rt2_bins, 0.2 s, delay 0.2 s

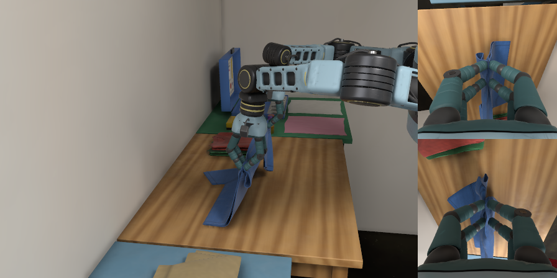R 524 -166 174, 12 -1 -99, -99 6 -12, 0, tips 18 -10 129, 19 7 128, -19 8 128, -19 -8 129. L 548 189 174, 12 -1 -99, 99 -7 12, 0, tips 19 9 129, 19 -7 128, -19 -9 129, -19 9 129. Base. Camera 397 1295 624, 20 -92 -33, -98 -21 -3

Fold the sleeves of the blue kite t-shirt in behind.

0 131 128 131 128 128 128 255 128 128 128 128 128 128 128 128 128 128 128 128 131 128 131 128 128 128 255 128 128 128 128 128 128 128 128 128 128 128 128 128 128 128
